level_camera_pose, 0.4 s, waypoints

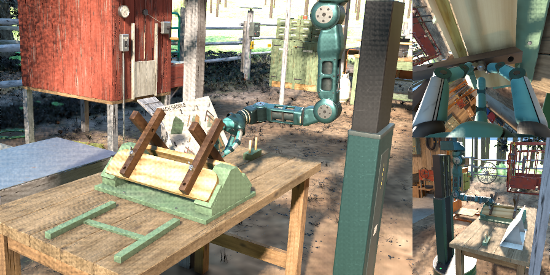R 80 490 1746, -39 71 -59, 85 52 6, 29, tips 0 -25 154, 20 11 153, -17 10 152. Base. Camera 641, 1 25 97, 100 -4 0
R520623686461571441585552506029t500500500i500500500m500500500 B500500500

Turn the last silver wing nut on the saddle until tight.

R519622686461571441592529475026t500501500i497498499m500501500
